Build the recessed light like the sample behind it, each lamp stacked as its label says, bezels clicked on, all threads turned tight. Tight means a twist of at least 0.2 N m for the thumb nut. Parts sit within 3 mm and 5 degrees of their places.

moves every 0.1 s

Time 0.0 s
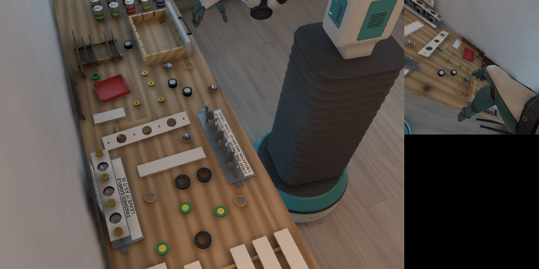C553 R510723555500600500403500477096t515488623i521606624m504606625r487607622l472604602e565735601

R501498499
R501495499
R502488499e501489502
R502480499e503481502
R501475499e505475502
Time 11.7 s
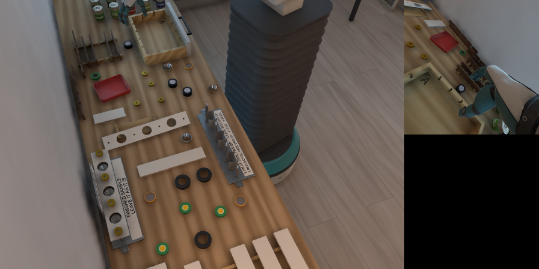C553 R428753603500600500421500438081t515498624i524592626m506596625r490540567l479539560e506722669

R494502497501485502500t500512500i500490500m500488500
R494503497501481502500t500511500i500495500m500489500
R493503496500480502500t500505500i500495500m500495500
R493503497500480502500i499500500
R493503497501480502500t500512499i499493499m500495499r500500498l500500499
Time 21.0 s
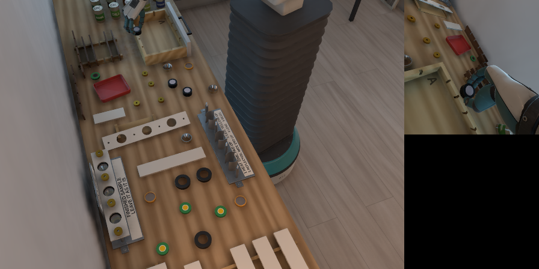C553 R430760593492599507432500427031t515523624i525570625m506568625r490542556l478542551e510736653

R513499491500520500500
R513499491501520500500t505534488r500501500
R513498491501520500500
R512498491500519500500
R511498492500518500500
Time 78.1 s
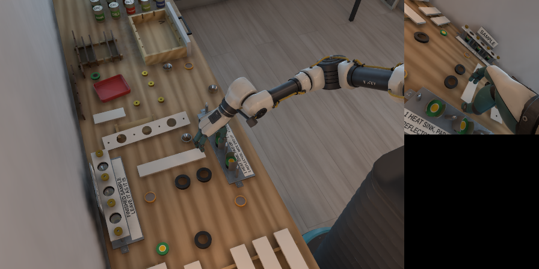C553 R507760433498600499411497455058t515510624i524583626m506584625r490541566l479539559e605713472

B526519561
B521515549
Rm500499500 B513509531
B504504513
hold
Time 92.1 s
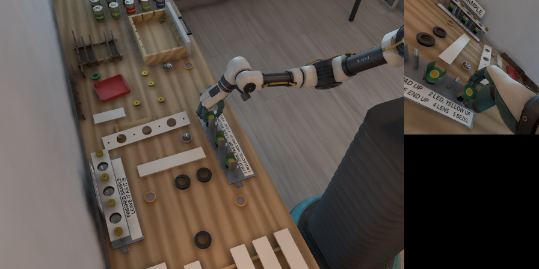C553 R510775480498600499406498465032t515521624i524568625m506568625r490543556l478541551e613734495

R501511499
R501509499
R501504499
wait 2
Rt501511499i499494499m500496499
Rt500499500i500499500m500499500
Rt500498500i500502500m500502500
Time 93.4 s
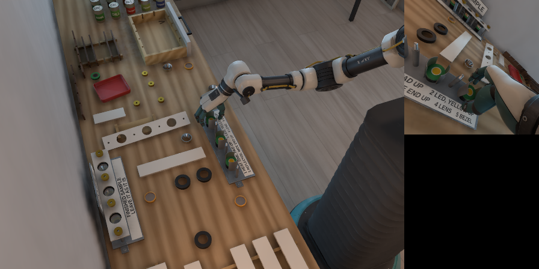C553 R510779480498600499406498465059t515509624i524583626m506583626r490540559l479539554e613735493

Rr500500503l500500502
Rt500501500r500501504l500501503
R501494500
R501487500l500500503
R501475501r500500502
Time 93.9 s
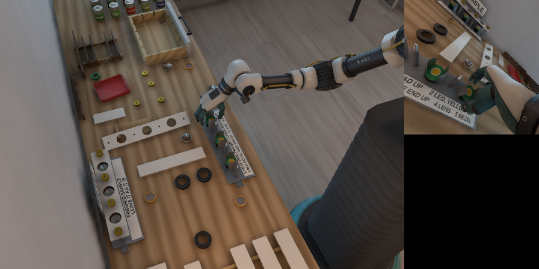C553 R510777481498600500406498465058t515510624i524583626m506584626r490541564l478540558e613734494

R501462503r500499501
R502457514
R503461530r500499501
R505475544500500499500
R505487552
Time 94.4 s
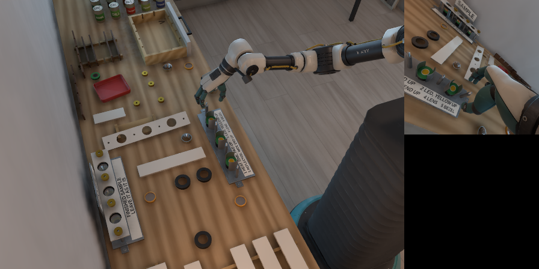C553 R511761491498600500406498465058t515510624i524583626m506584626r490540566l478539559e613725508

R505495554
R505498556
R505501554
R505506554
R505515546
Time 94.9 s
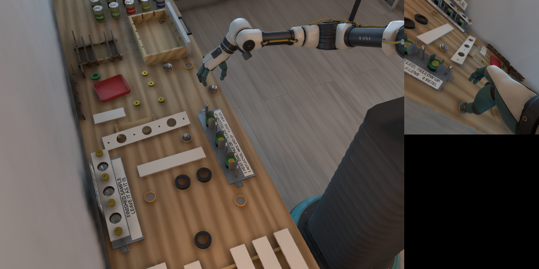C553 R513761518498600499406498465058t515510624i524583626m506584626r490540566l478539559e616712523

R504527534500501499500
R502530518
R501523506
R501513501
R502506499
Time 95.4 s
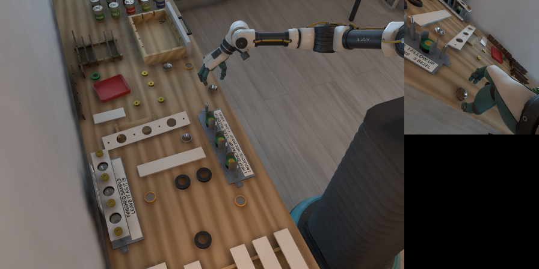C553 R514773528499600499406499466058t515510624i524583626m506584626r490540566l478539559e613714519

R501502499
R501499499
hold
hold
hold
R501510498t500505500i500495500m500495500
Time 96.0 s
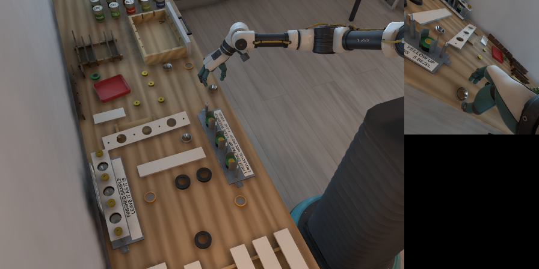C553 R513774529499600499406499466058t515510624i524583626m506584626r490540566l478539559e613714518

R501521498
R501525497m500494500
R501519498m500498500
R501512499t500508499i499496499m500496499r500500498l501500499
R502507499t500503499i499497499r500500499l501500500
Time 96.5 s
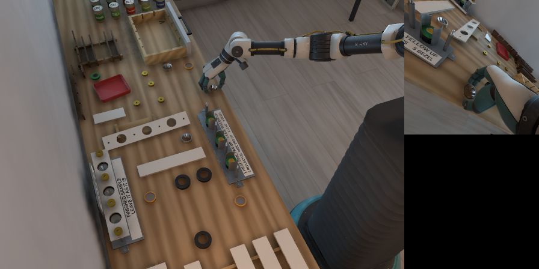C553 R513785528499600499406499466043t515518624i524576625m506577625r490540565l479539559e610718513

R502502499t500510499i499494500m500494499r500501498l500500499
Rt500497500i500501500m500501500r500500501l500500501
Rt500497501
Ri501503500
hold
hold
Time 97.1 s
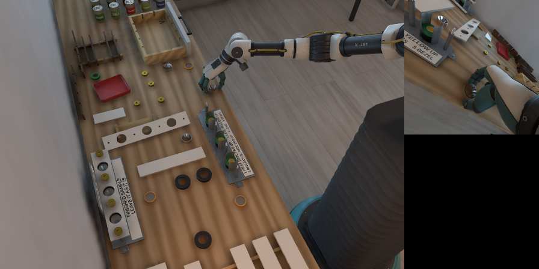C553 R513786528499600499406499466044t515517625i524577625m506577625r490540566l479539560e609718512

hold
R502497499t500499500
hold
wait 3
Rt500506500i500495500m500496500
hold
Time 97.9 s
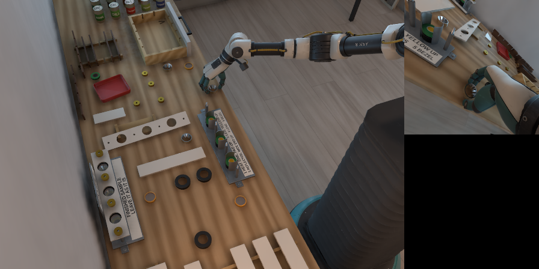C553 R514785528499600499406499466041t515519625i524574625m506575625r490540566l479539560e610718512

Rm500495500
Rt500505500i500496500m500496500
Rt500500499i500496500m500495500
Ri500495500m500501500
Rt501510498i499497499m500497499r500500499l500500499
Rt502522495i499494498m500493497r500500497l500500497
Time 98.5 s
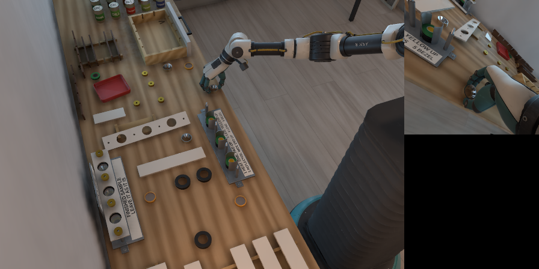C553 R514785528499600499406499466035t515521624i524569625m506571625r490540566l479539559e610718512

Rt502525494i498492498m500490497l501500497
Rt501518496i499492498m500491497r500500497
R502494499r500500497l501501498
R502486499i499491498l500500498
R502473499t501518495m499490497r500500497l500500498
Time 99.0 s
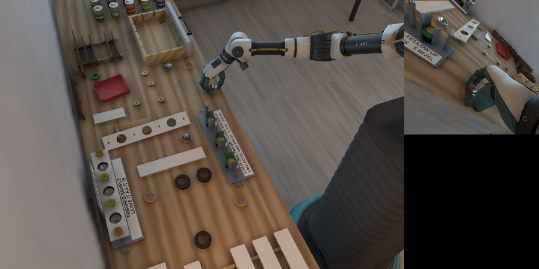C553 R514784528499600499406499466032t515524624i524570625m507571625r491540561l479540555e610718513

R501459499t501519495r500500497l500500498
R502451494i499491498l500501498
R503448485t501520495r499501497l500501498
R504458470i499490498l500501498
R505473455t502523493i498489497m500488496
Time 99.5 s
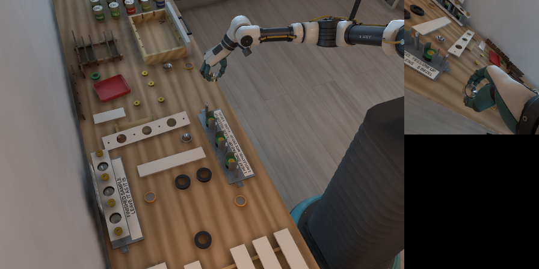C553 R514763523499600500406499466032t515524624i524570625m506571625r490541557l479541552e617710524

R506488445500499500500t502524493i498488497r500501499l500501499
R506496441l500501499
R505498441500500500500r500502499
R505499441
R505498441
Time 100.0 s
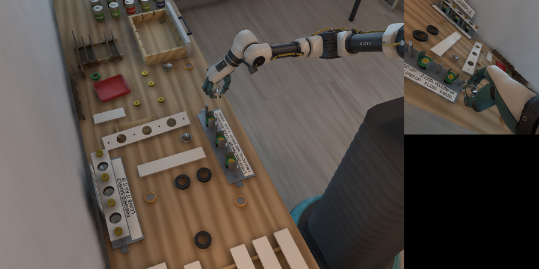C553 R517760495499600500406499466032t515524624i523570625m506571625r490542556l478542551e618721516

R505498441
R505498442
R506499441
R505502446
R505507451
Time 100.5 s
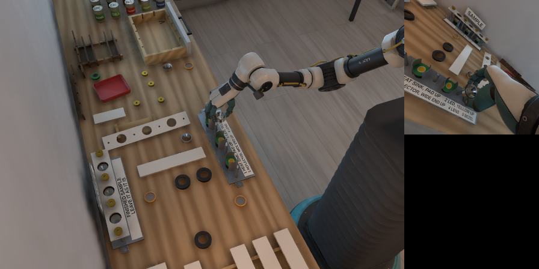C553 R519760466499600500406499466032t515524624i523570625m506571625r490543556l478542551e616737492

R504511465
R503514480
R501511494
hold
hold
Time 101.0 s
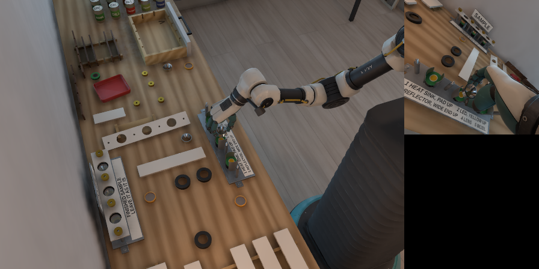C553 R520766457499600500406499466032t515524624i523570625m506571625r490543556l478542551e617741480

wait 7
R501499500
hold
hold
hold
R501503499
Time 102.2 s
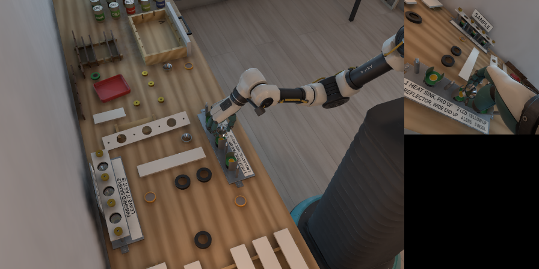C553 R520766457499600500406499466032t515524624i523570625m506571625r490543556l478542551e617741481

R501507498
R502510498
R501510499
R501513500
R501515499
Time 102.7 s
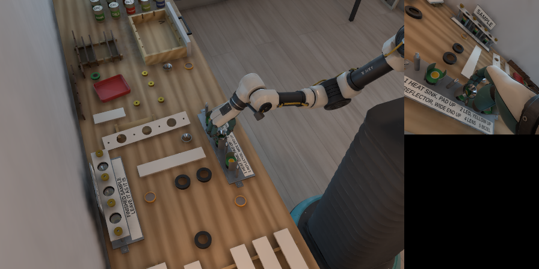C553 R520772457499600500406499466032t515524624i523570625m506571625r490543556l478542551e619742480

R501513499
R501509499
R501504499
hold
hold
Rt500518495i499491498m500491497
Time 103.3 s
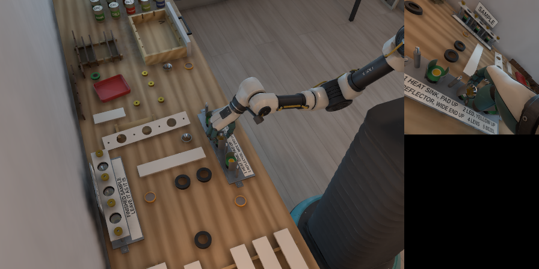C553 R520776457499600500406499466031t515524624i523570625m506571625r490543556l478542551e620743479

Rt500506499i500497499m500497499
Rt500499500i500501500m500501500
Rt500497500i500503500m500503500
Rt500495500i500505500m500505500
Rt501487500i500513500m500513500r500500503l500498504
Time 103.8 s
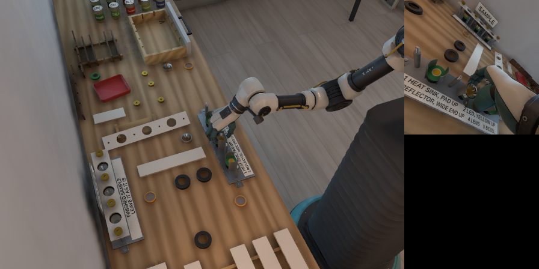C553 R520776457499600500406499466038t515520624i524573625m506574625r490543556l478542551e620743479

Rt501489500i500510500m500509500r500499504l500499503
Rt500493500r500498507l501498506
Rr500499504l501500503
Rr500500504l500500503
R501497500r500500502l500500502
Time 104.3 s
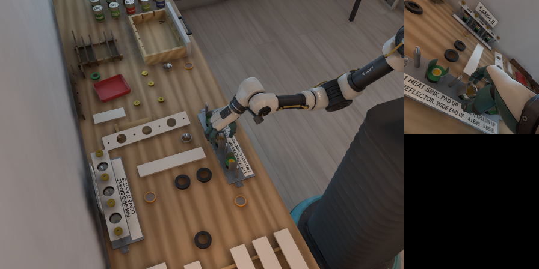C553 R520776457499600500406499466058t515510624i524583625m506583625r490541563l479540557e620743479

R501490500r500500502
R500480500r500500502
R493466500500502500500r500500502l500500501
R483458502500505500500r500499501
R466464506500511500500
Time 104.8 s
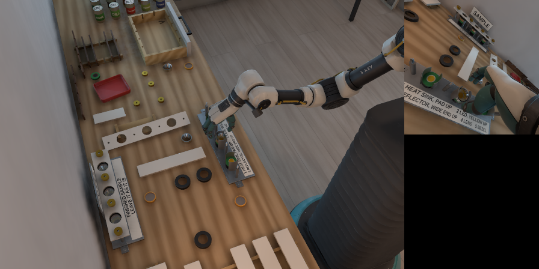C553 R517765457499600500405499468058t515510624i524583625m506583625r490541566l478540559e615740479

R453479510500515500500l501499501
R445494511500517500500
R445504510501517500500
R456518508501514501500
R469529505501511501500
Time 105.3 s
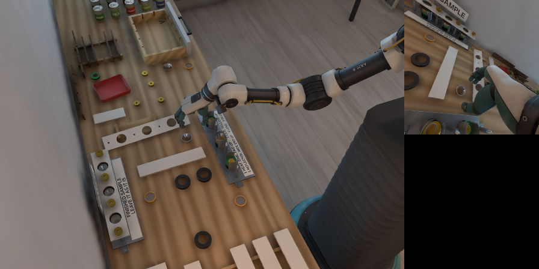C553 R492763463500600500400500494058t515510624i524583625m506583625r490540566l479539560e595728467

R485531503
R494522501
R500513500
R501506499500501501500
hold
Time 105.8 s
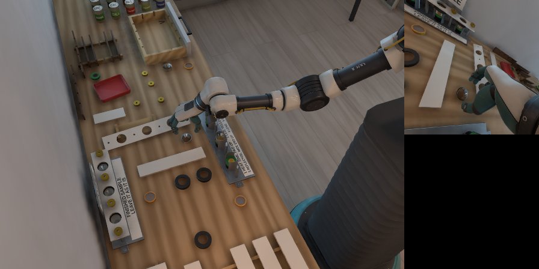C553 R487774464499600500400499499058t515510624i524583625m506583625r490540566l479539560e592725464

hold
hold
R502511499t500505500i500495500m500496500
R502521499i500494500m500495500
R502525499t500505500
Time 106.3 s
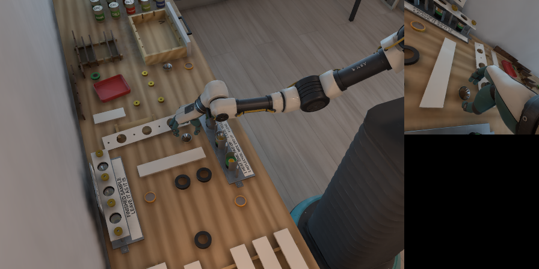C553 R488779463499600500400499500051t515513624i524579625m506580625r490540566l479539560e592725463

R501518500i500499500m500499500
R501513500t501510499i500496500m500496499r500500498l500501498
R501507500t500504500i500498500m500498500r500501500l500501500
R501502499t501513498i499493499m500493499r500501498l500501498
Rt500496501i500502501m500501501r500500501l500500501
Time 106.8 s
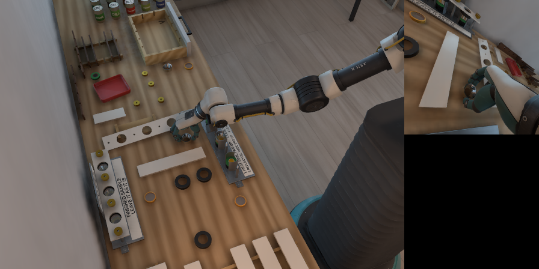C553 R487785464499600500400499500038t515522624i523574625m506576625r490541565l479540559e591723461

Ri500503501
Rt499492501
Rt500496500
Rt500506500i500494500m500495500
Rt500507500
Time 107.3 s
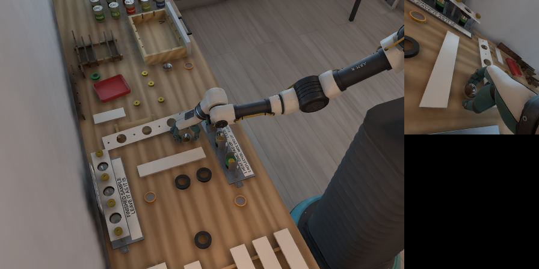C553 R487786463499600500400499500044t515517625i523576626m506576625r490540566l479539560e591723461

Ri500494500m500495500
Rt500505500i500493500m500495500
Rt500500499i500498500m500495500
Rt500502499i500497499m500499499
Rt501513497i499494498m500496498r500500499l500500499
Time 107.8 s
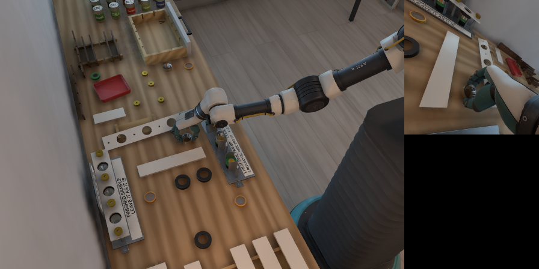C553 R487786463499600500400499500035t515520624i524570626m506570626r490540566l479539560e591723461

Rt502523494i499490497m500493497r500500497l500500497
Rt502529492i499487497m500489497l501500497
Rt502527492m500489496r500500497
R502493500t502525493i498486496r500500497l501501498
R502486500m500488496l501500498
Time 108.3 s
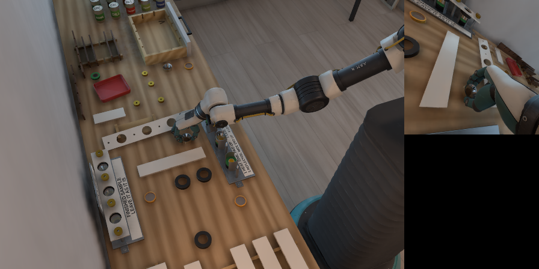C553 R487785463499600500400499500031t515524624i525570626m506571625r490540562l479540556e591723462

R502473500r500500497l500500498
R501458499t503525492r500500497l500500498
R506449496500498500500
R515448489500496500500r500501498l500501498
R528458480500493500500
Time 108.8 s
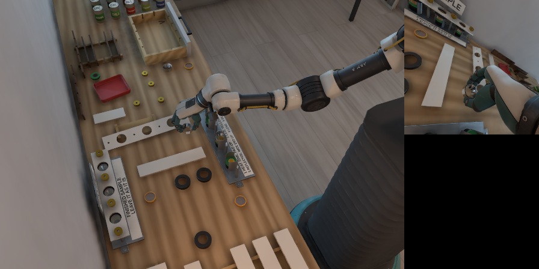C553 R489767462499600500400499498031t515524624i524569625m506570625r491540558l479540553e594727465

R539473471500491500500
R547489466500489499500r499501499l500501499
R549497464500488499500
R549499464500488499500
R549500464500488499500r500501499l500500499
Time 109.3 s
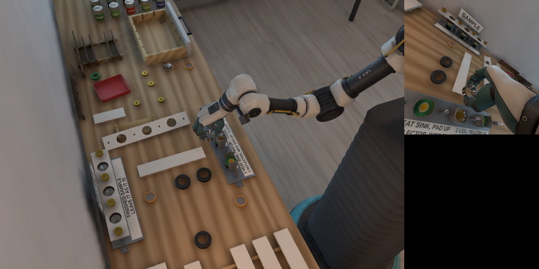C553 R511760447498600500402499480031t515524624i524569625m506570625r490541557l478542552e609739463

R547503466500488499500
R542508469500489500500
R531512477500492500500
R518514486
R506511495
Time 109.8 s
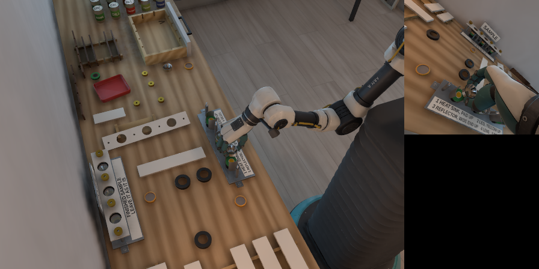C553 R528764434498600500406499466031t515524624i524569625m506570625r490542556l478541551e623746456

R502506499499499499500
Rt504525492r500501499
hold
hold
R501498498
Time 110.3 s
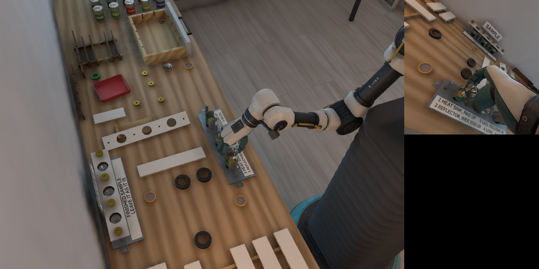C553 R528766434499600499406499465031t516524624i524570625m506570625r490543556l478541551e623746456

hold
hold
R500498498
hold
hold
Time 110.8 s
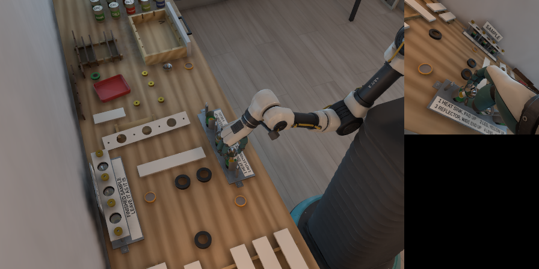C553 R528766433499600499406499465031t516524624i524570625m506570625r490543556l478541551e623746456

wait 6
R502499501t501525493
hold
hold
hold
R501503500
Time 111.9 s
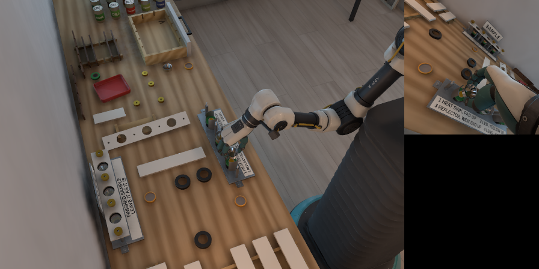C553 R528766434499600499406499465031t515524624i524570625m506570625r490543556l478541551e623746456

R502507500
R502510500
R501510499
R501513499
R501515500
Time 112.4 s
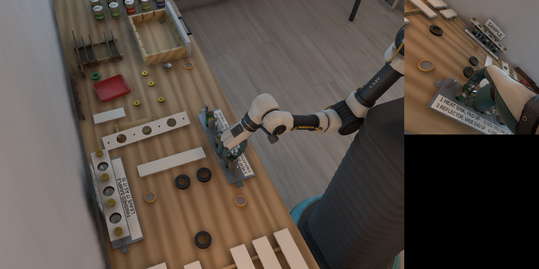C553 R528772434499600499406499465031t516524624i524570625m506570625r490543556l478541551e625747457

R502515501501501500500
R501510500
R501505500
hold
hold
Rt502519495i498489497m500491497
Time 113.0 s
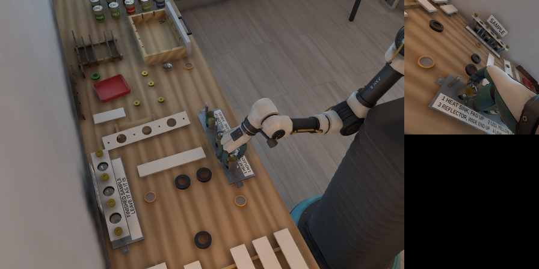C553 R528776434499600500406499466031t516524624i524570625m506570625r490543556l478541551e626748457

Rt500507499i499496499m500497499
Rt500499500i500501500m500501500
Rt500497500i500503500m500503500
Rt500495500i500505500m500505500
Rt499486500i499513500m500514500r500498504l500499504
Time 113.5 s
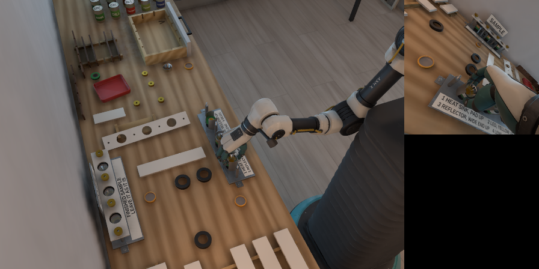C553 R528776434499600500406499466038t516520624i525573625m506574625r490543556l478541551e626748457

Rt499489500m500510500r500499503l500499503
Ri499507500r500498507l501498506
Rt500499500i500501500r500499504l500500503
Rl500500503
R501497499r500500502l500500502
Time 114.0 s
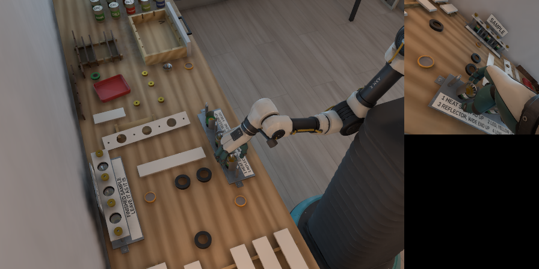C553 R528776434499600500406499466058t515510625i524584626m506583625r490541562l478540557e627748457

R501490499r500500502
R501481499r500500502
R501469500r500500502l501500501
R501462500r500500502
R501465499
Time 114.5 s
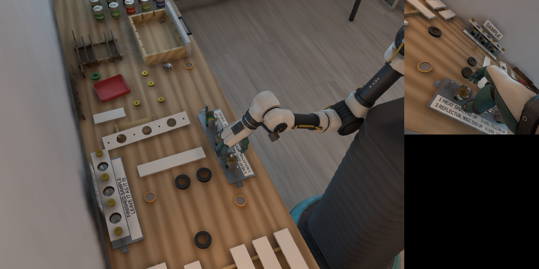C553 R528766434499600500406499466058t515510625i524584626m506583625r490540565l479540559e624746456

R501476499l500499501
R501487499
hold
hold
hold
hold
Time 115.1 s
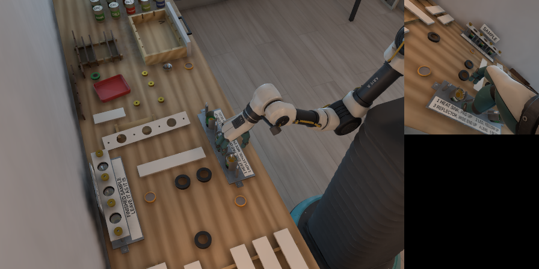C553 R528760434499600500406499466058t515510625i524584626m506583625r490540566l478539560e621745455

B499497502
B498494504
B497490506
B496487508
B495484511
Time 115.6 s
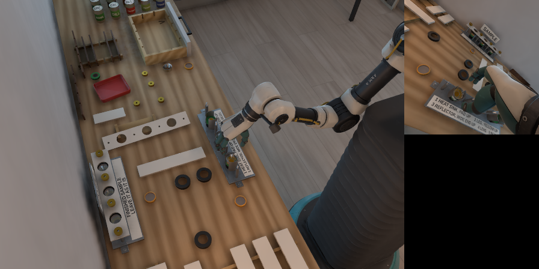C553 R528760436499600500407499464058t515510625i524584626m506583625r490540566l478539560e621745459

B495481513
B494477514
B493474516
B492472518
B491469521
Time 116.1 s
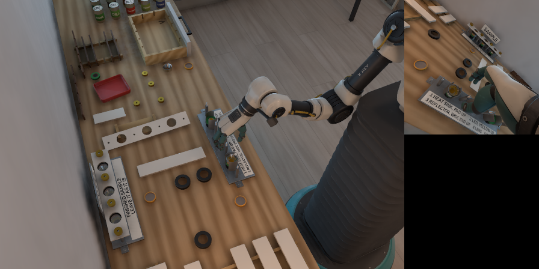C553 R526760441499600500409499459058t515510625i524584626m506583625r490540566l478539560e617745468

B490466522
B490464523
B490461525
B489458527
B488456528
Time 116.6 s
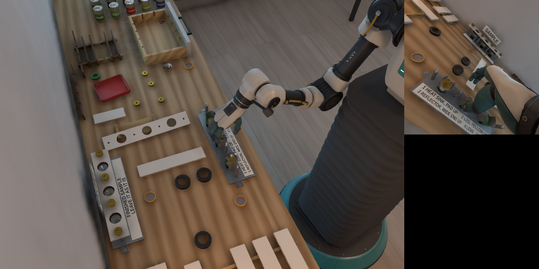C553 R523760448499600500413499451058t515510625i524584626m506583625r490540566l478539560e612745483

B487455529
B487453530
B487451531
B487450532
B487449533
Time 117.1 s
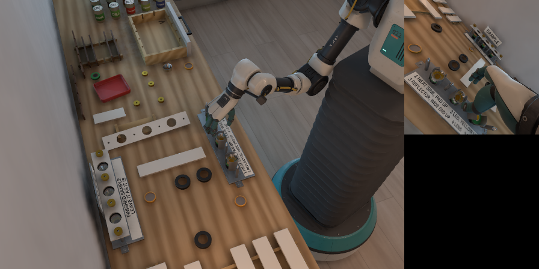C553 R518760457499600500419499441058t515510625i524584626m506583625r490540566l478539560e602745501

B487448534
B486447534
B486447534
B486447534
B485446535
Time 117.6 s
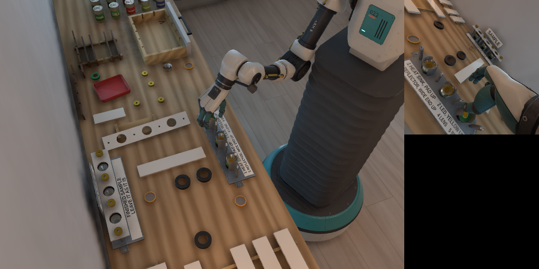C553 R511760465499600500427499432058t515510625i524584626m506583625r490540566l478539560e590745520

B485446535
B486447534
B487448533
B486448533
B486449533
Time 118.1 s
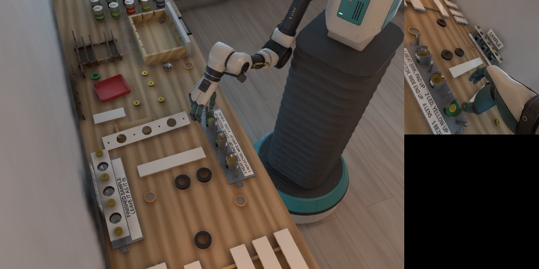C553 R503760473499600500436499423058t515510625i524584626m506583625r490540566l478539560e575745537

B487450532
B488452531
B488454530
B488455529
B488458527
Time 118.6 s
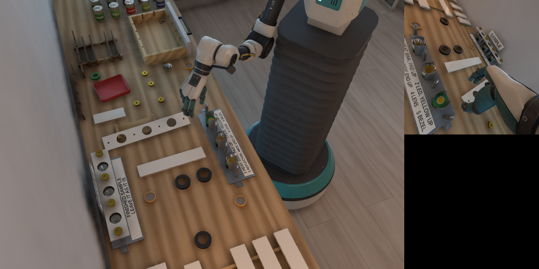C553 R496760479499600500444499417058t515510625i524584626m506583625r490540566l478539560e560745551

B488459527
B489463525
B490464523
B491467521
B492470519
